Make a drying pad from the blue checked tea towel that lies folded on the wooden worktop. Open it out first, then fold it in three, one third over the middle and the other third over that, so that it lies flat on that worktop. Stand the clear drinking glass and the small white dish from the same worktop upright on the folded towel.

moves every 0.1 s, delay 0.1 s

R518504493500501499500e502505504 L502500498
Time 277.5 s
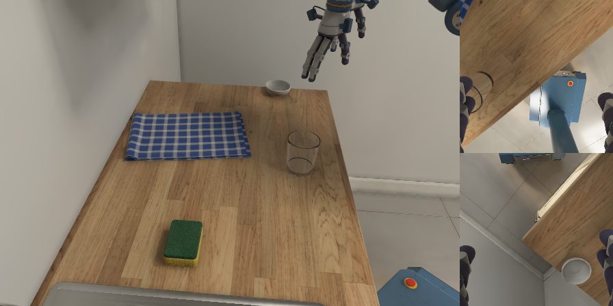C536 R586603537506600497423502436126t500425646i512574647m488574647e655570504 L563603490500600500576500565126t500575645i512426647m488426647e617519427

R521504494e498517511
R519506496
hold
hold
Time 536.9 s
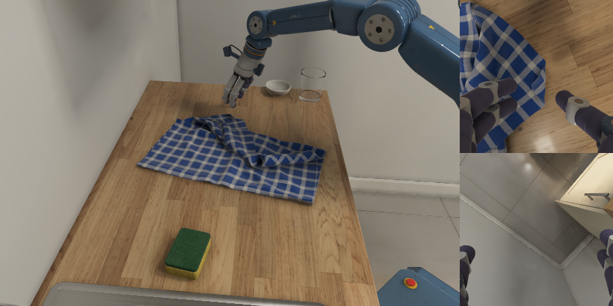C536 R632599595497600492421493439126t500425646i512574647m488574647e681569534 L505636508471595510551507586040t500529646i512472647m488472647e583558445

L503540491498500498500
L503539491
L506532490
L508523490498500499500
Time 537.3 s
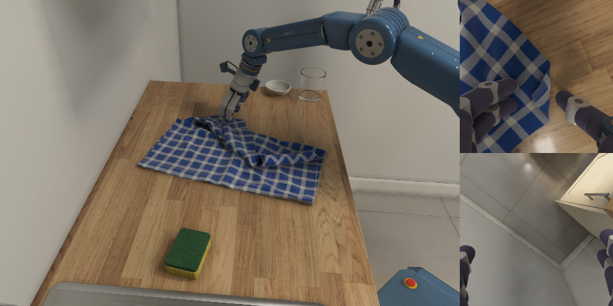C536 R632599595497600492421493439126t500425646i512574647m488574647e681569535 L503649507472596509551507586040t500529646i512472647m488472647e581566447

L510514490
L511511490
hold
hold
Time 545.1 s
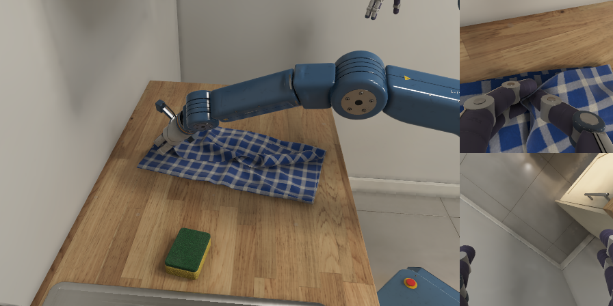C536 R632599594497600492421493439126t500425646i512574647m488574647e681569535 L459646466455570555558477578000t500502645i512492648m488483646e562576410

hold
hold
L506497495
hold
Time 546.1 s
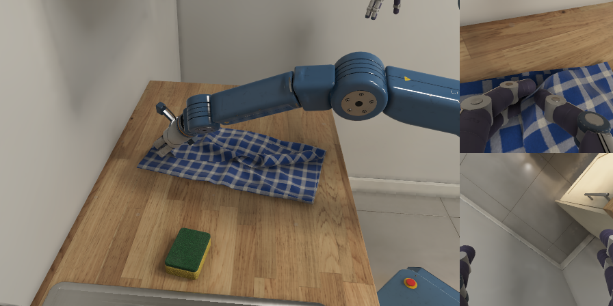C536 R632599594497600492421493439126t500425646i512574647m488574647e681569535 L459647466454570555558477578008t500510646i512489647m488480646e562576409

hold
hold
hold
hold
hold
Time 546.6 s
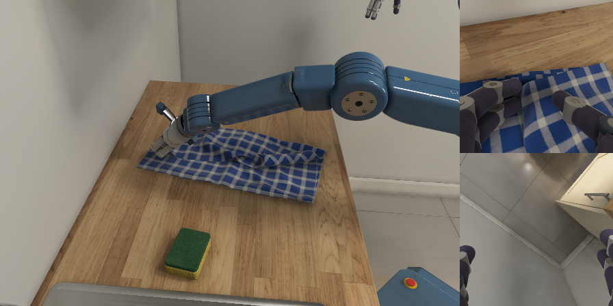C536 R632599594497600492421493439126t500425646i512574647m488574647e681569535 L459647466454570555558477578031t500525645i512476647m488477647e562576409

L500498492500498504500
L491499488499496509500
L484496484498495513500
L481491482497495514500
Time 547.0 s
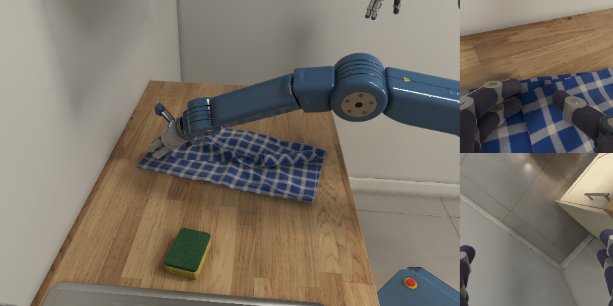C536 R632599594497600492421493439126t500425646i512574647m488574647e681569535 L455647464447567553557482580032t500525645i512476647m488477647e561577409

L488480484497497511500
L503469489496502506500
L516468494493507502500
L526481496490510499500
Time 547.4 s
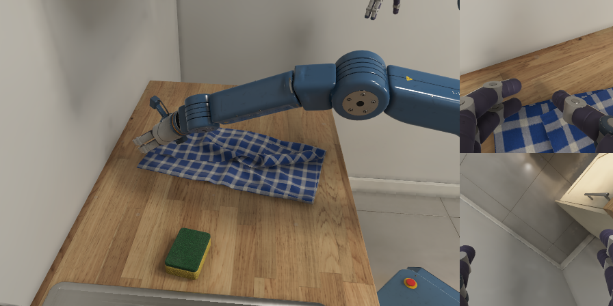C536 R632599595497600492421493439126t500425646i512574647m488574647e681569535 L450639461439562550559494580032t500525645i512476647m488477647e562575407

L529493497488513498500
L529498497488515497500
L528499497489515497500
L529498498489515498500
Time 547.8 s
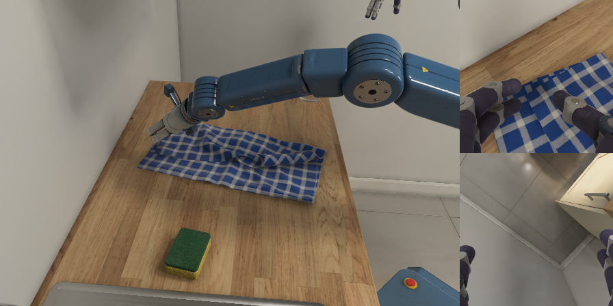C536 R632599594497600492421493439126t500425646i512574647m488574647e681569534 L461636461451571550574504567032t500525645i512476647m488477647e564566403

L530497498488514500500
L530497498487514501500
L529498498487514502500
L528498497487513502500
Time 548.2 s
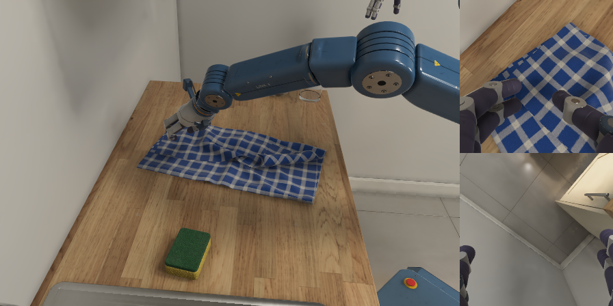C536 R632599594497600492421493439126t500425646i512574647m488574647e681569534 L472636463461579547586514548032t500525645i512476647m488477647e566560400

L528498497487513502500
L528498498487514502500
L528498498488514501500
L528498498488514501500
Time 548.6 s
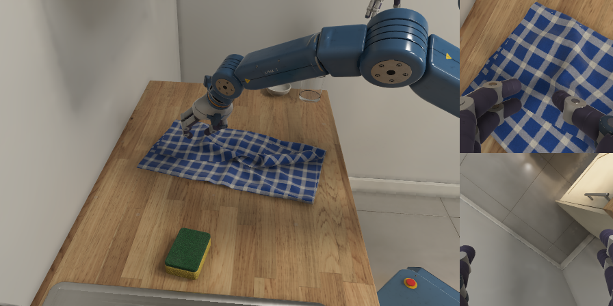C536 R632599594497600492421493439126t500425646i512574647m488574647e681569534 L482636464467586540593524527032t500525645i512476647m488477647e569554398

L528498498489514501500
L528498499489515501500
L529498498489515500500
L528498498489515500500
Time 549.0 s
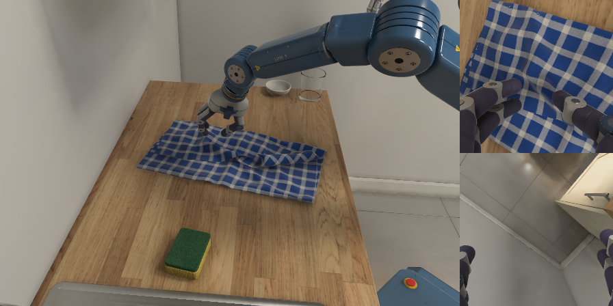C536 R632599594497600492421493439126t500425646i512574647m488574647e681569534 L493636465473591532596528502032t500525645i512476647m488477647e571549398

L528499498489516499500
L528499499489516499500
L527499499490515499500
L528498499491516499500
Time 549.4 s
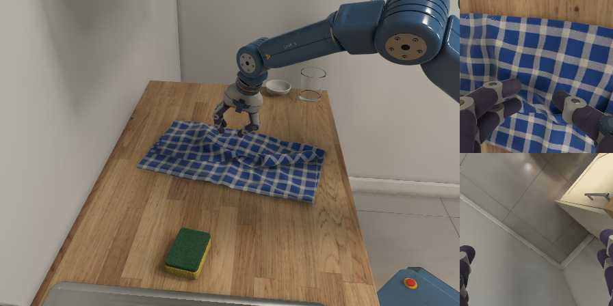C536 R632599594497600492421493439126t500425646i512574647m488574647e681569534 L504636466480595524594526476032t500525645i512476647m488477647e574545401

L527498499491516498500
L526499500491516498500
L526499500492516497500
L527499500492516497500
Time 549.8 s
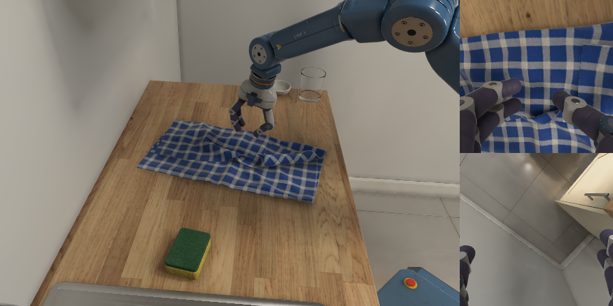C536 R632599594497600493421493439126t500425646i512574647m488574647e681569534 L514636468486598516585520452032t500525645i512476647m488477647e577541404

L527499500492517497500
L526499500493517497500
L526498500493516496500
L524498500494515496500
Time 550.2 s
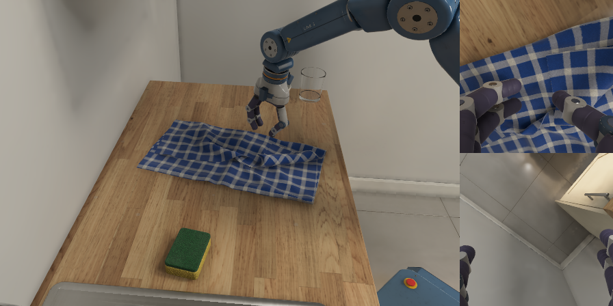C536 R632599594497600493421493439126t500425646i512574647m488574647e681569534 L525636469494599508571510431032t500525645i512476647m488477647e581538409

L521499499495513496500
L517499499496511497500
L511499498497507498500
L506499497
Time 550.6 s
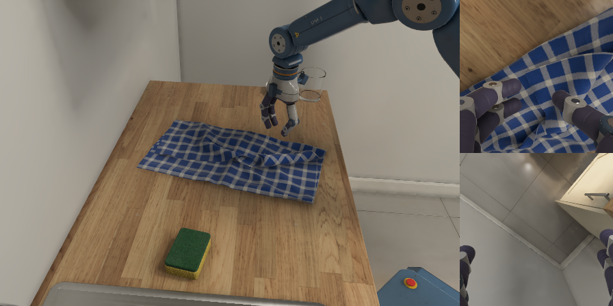C536 R632599595497600492421493439126t500425646i512574647m488574647e681569534 L533636470499600501558502418032t500525645i512476647m488477647e584535413

hold
hold
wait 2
L501502495500504500500t500498500i500501500m500502500
L500506493500508500500t500495499i500504499m500505499
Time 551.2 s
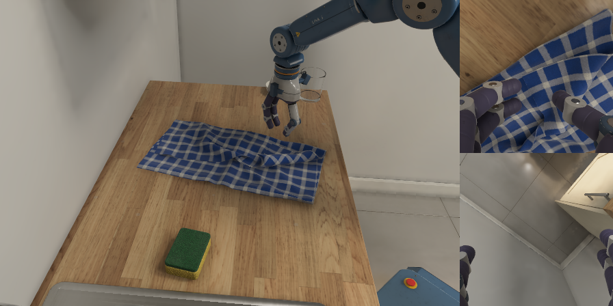C536 R632599594497600492421493439126t500425646i512574647m488574647e681569534 L534636470500600501557501418032t500525645i512476647m488477647e584535414

L500510490500511500500t500499500i500501500m500502500
L500511489500513500500t500496499i500504499m500504499
L500512489500515501500t500500501i500500501m500499500
L499513489499515501500
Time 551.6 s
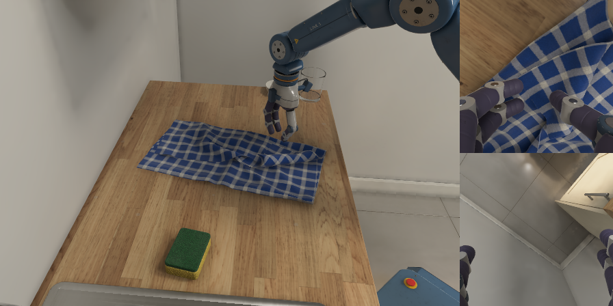C536 R632599594497600492421493439126t500425646i512574647m488574647e681569534 L534640468500600501544501410026t500522645i512479646m488480646e583537413

L500516490499512500500
L500518492500508500500
L501516494
L501514496
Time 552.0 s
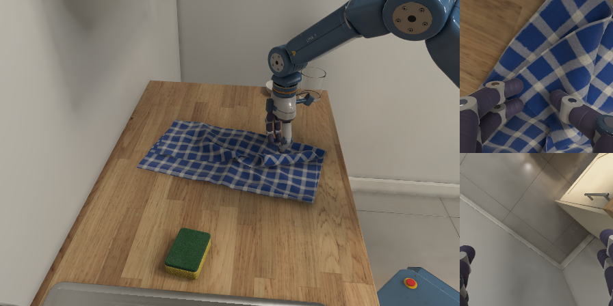C536 R632599594497600492421493439126t500425646i512574647m488574647e681569535 L533647465500600501527501404026t500522646i512478647m488479646e580540412

L501507496
hold
hold
Li500500499
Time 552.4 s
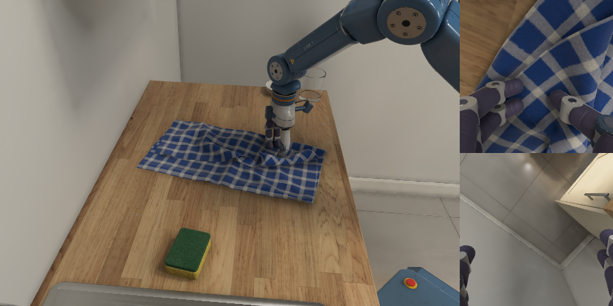C536 R632599595497600492421493439126t500425646i512574647m488574647e681569535 L533650465500600501526501403026t500522646i512479647m488479646e579541413

L501500497
Lt500494499i500506499m500504500
Li500504500
L501499496i500504500m500504500
Lt500495500i500504500m500505500
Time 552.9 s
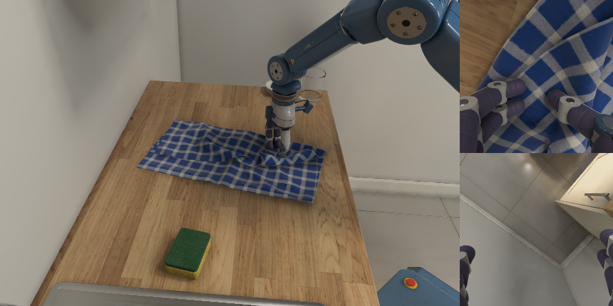C536 R632599594497600492421493439126t500425646i512574647m488574647e681569534 L533651465500600501526501403020t500519645i512482646m488481646e579541413

Li500504500
Lt500496500i500504500m500505500
Lt500496500i500504500m500505500
Lt500495500i500504500m500505500
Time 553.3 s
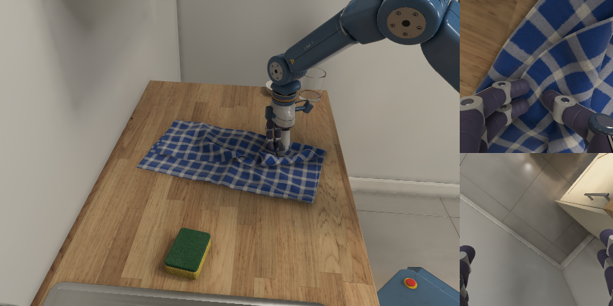C536 R632599594497600492421493439126t500425646i512574647m488574647e681569534 L533651465500600501526501403011t500514645i512485646m488486647e579541413

Li500504500m500505500
Lt500495500i500504500m500505500
Lt500495500i500505500m500505500
Lt500495500m500505500
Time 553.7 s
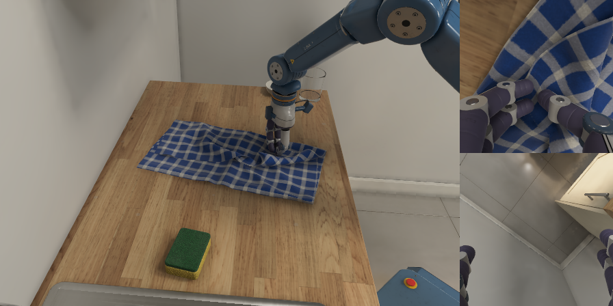C536 R632599594497600492421493439126t500425646i512574647m488574647e681569534 L533651465500600501526501403002t500509645i512489646m488491647e579541413

Lt500495500i500505500m500506500
Lt500495500i500505500m500506500
Li500505500m500506499
Li500505500
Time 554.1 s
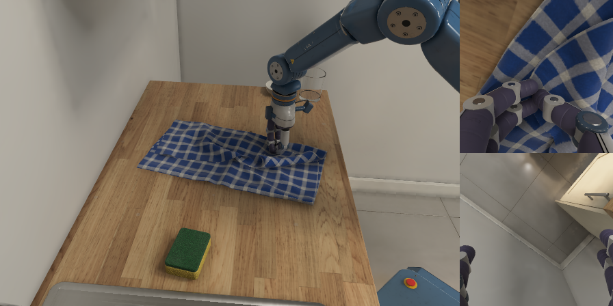C536 R632599595497600492421493439126t500425646i512574647m488574647e681569534 L533651465500600501526501403000t500504646i512494647m488495648e579541413

Lt500496498i500502499
Lt500493496i500505497m500507497
Lt500489495i500507496m500509496
Lm500510496
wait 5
L501499496
hold
hold
hold
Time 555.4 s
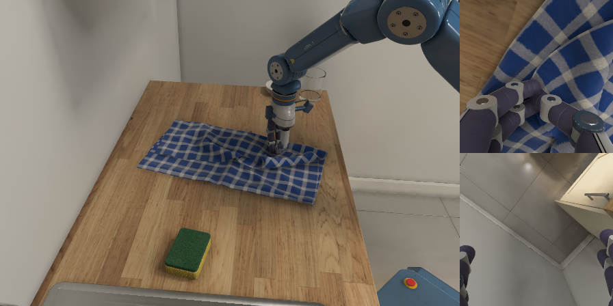C536 R632599594497600492421493439126t500425646i512574647m488574647e681569534 L533650465500600501526501403000t500502646i512497646m488497648e579541413

hold
L501497496
L502489494
L503481491
L504476488
L505477486
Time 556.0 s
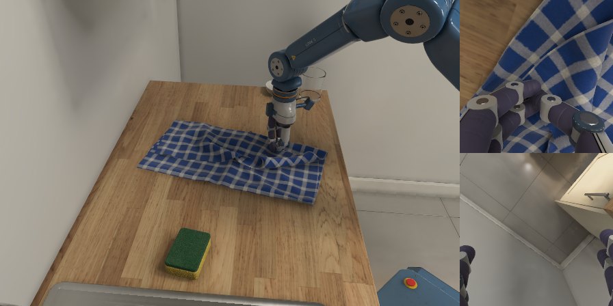C536 R632599595497600492421493439126t500425646i512574647m488574647e681569534 L533647464500600501526501403000t500502646i512497646m488497648e580539410

L503484489
L502493493t500503500i500499500m500499499
L501498496499500500500
Lm500499499
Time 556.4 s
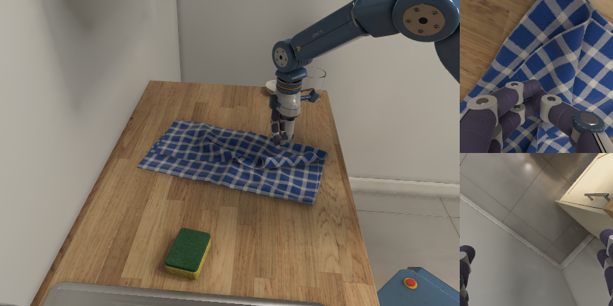C536 R632599594497600493421493439126t500425646i512574647m488574647e681569534 L534641461500600501526501404000t500503646i512496646m488497648e581537405

hold
Li500501500
Lt500500499m500501500
hold
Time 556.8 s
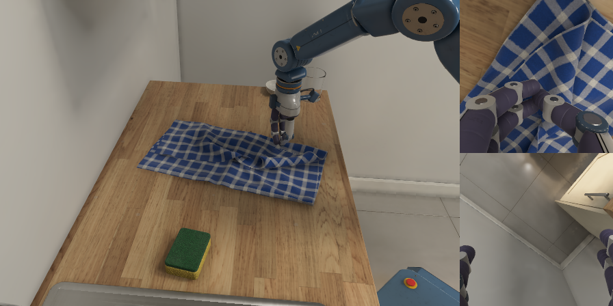C536 R632599594497600492421493439126t500425646i512574647m488574647e681569534 L534641461500600501526501403000t500504645i512496646m488496647e581537405

hold
Lt500499500i500501500m500501499
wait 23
Lt500500499m500500499
Lm500500499
hold
Lt500498500i500502499m500502500
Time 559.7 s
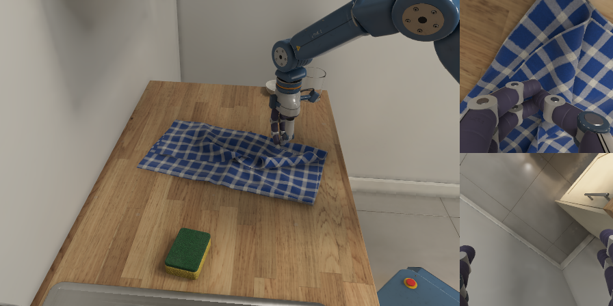C536 R632599594497600492421493439126t500425646i512574647m488574647e681569534 L534641461500600501526501403000t500505644i512497647m488496646e581537405

L501500496t500497500
L500507502
L500516509t500500499i500501500m500501500
L500519511t500501500i500500499m500500499
L500518507i500500499
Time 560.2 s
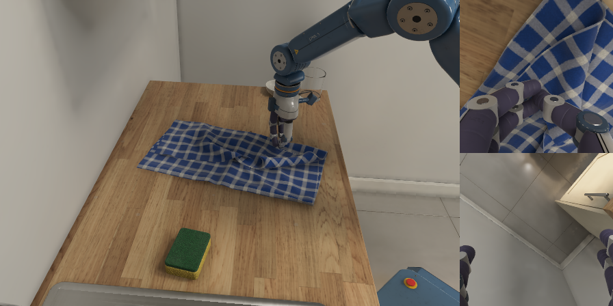C536 R632599594497600493421493439126t500425646i512574647m488574647e681569534 L534645464500600500526500403000t500505645i512496647m488496647e581538409

L502513498t500499499i500501499m500501499
L504508488499500500500t500498499i500502500
L506503482t500498499m500502500
L506500480499499499500t500497499
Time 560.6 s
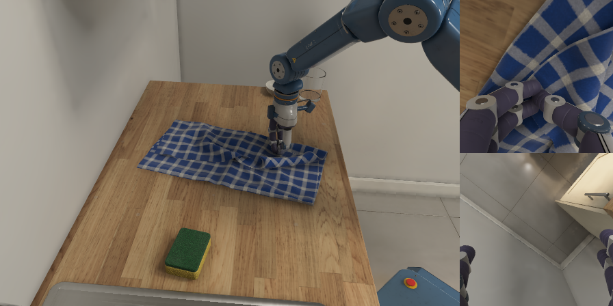C536 R632599595497600492421493439126t500425646i512574647m488574647e681569535 L535650464500600499525499403000t500504645i512496646m488496646e579541413

L506498479498499499500t500492498i500504498m500507498
L507499478t500489497i500506497m500510497
L507499479498500500500t500489496i500507497
L507498478497500500500
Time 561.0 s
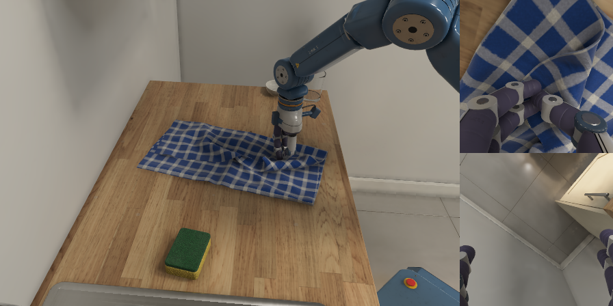C536 R632599595497600492421493439126t500425646i512574647m488574647e681569534 L537651457501600498526498403000t500502645i512497646m488497647e578540405

L507498477497499499500
L508499478497499498500
L508499477495499498500
L508498477494500498500
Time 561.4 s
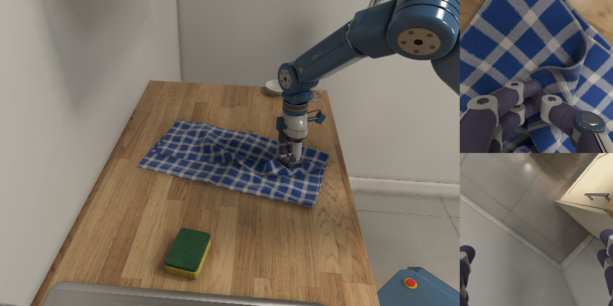C536 R632599594497600492421493439126t500425646i512574647m488574647e681569534 L540650450502600495526494404000t500502645i512497647m488497647e577541397

L508498477493500498500
L508498477493500497500
L508499476493499497500
L508498476493499497500
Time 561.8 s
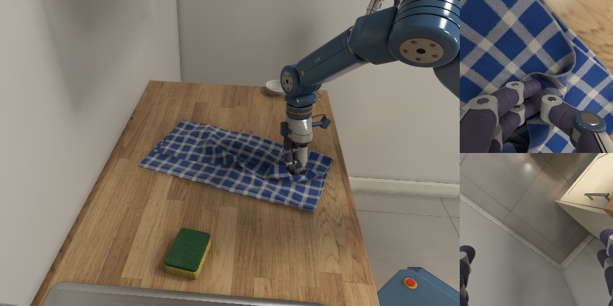C536 R632599595497600492421493439126t500425646i512574647m488574647e681569535 L542650442506599486525485404000t500502645i512497647m488498647e576543392

L508498476493500498500
L509498476494500498500
L509499477494499497500
L509498476493499497500
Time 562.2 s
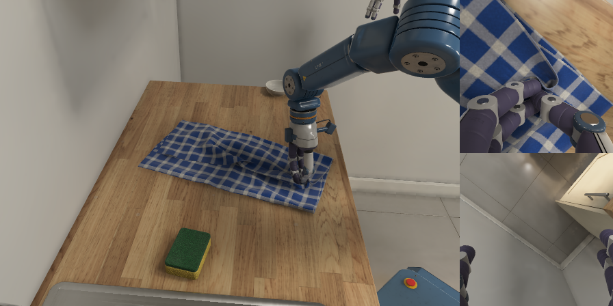C536 R632599595497600492421493439126t500425646i512574647m488574647e681569535 L545650434508597478525477406000t500502645i512497647m488498647e576545387

L508493478493500497500
L507486480493500497500
L505476485494500498500
L504469491495499498500
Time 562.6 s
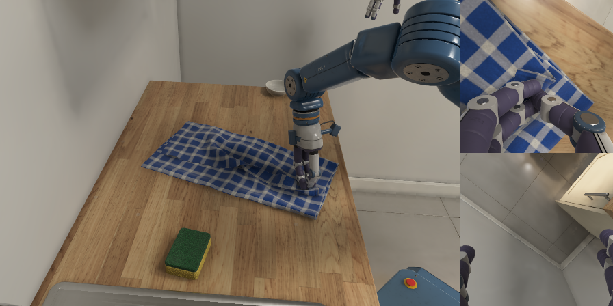C536 R632599594497600492421493439126t500425646i512574647m488574647e681569535 L548647427512594469524467409000t500502645i512497647m488498647e575546383

L503475494496499499500
L502488495
L501497495499500499500t500503500i500499500m500498499
hold
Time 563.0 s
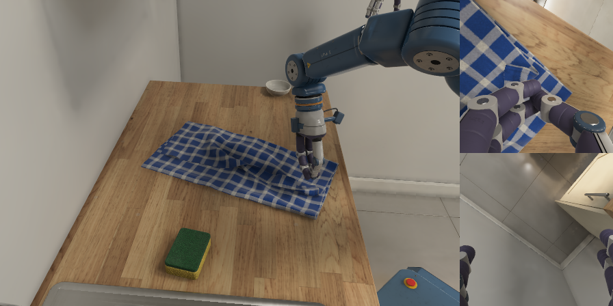C536 R632599595497600492421493439126t500425646i512574647m488574647e681569534 L548639427513593466524463410000t500502645i512496647m488498647e578542383

hold
Lt500500499i500502499m500501499
Lt500499500
hold
